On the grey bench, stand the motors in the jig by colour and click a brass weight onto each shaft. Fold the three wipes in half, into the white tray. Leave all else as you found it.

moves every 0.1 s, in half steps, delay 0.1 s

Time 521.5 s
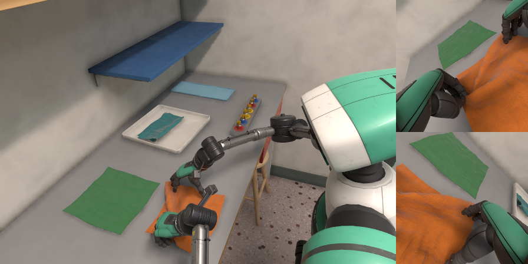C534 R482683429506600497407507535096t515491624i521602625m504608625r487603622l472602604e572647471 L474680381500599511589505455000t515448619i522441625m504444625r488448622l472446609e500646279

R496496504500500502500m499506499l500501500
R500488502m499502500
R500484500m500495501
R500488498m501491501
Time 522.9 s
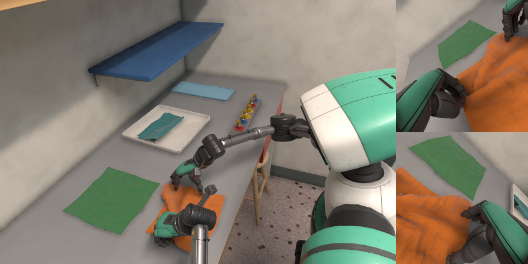C534 R483680429504600498406504535079t515503626i521596627m504599626r487599622l473597606e573646472 L473680381500599511589505455000t515448619i522441625m504444625r488448622l472446609e500646279

R512506493i500502498m500496499
R512506495502500504500t500501499i500498499m500495500r500495500l499498501
R508508497502500504500t500502500i500496500m500496500l499500500
R506512498i500495500e506498504
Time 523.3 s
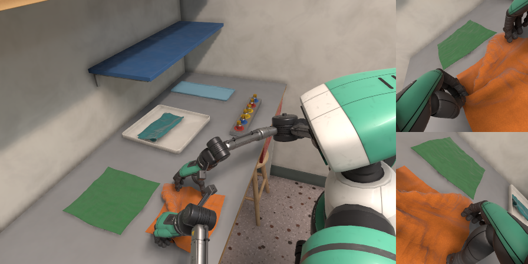C534 R485681428500600500406501535079t515500624i521596625m504594625r487594622l473593608e575647473 L473680381500599511589505455000t515448619i522441625m504444625r488448622l472446609e500646279

R504514498t500512501i500495501m500497500
R502512500t500501500i500499500m500499500
R500510500i500500499
R500510500i500501499m500501500
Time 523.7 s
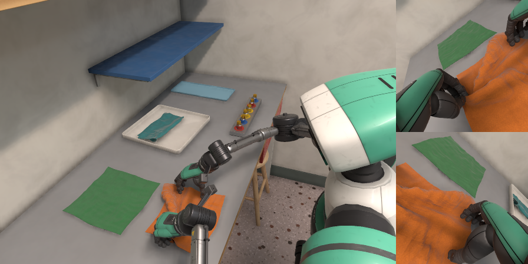C534 R485684428500600500406500535072t515504625i521592626m504591625r487593622l473592608e576647473 L473680381500599511589505455000t515448619i522441625m504444625r488448622l472446609e500646279

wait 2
Rt500499500m500502501
hold
Rm500503502
Rt500504500i500493500m500495501r500495500l500494501
Rl500494501
